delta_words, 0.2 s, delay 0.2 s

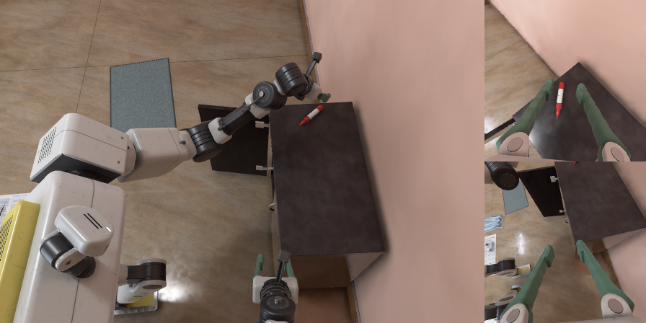R 46 987 242, 2 77 64, 100 0 -4, 50. L 227 1024 833, 47 77 43, 68 1 -74, 50. Camera 1391, -3 88 48, 100 4 0

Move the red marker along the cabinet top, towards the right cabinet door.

R left 1 down 30 tipaway 0 L down 29 tipaway 0
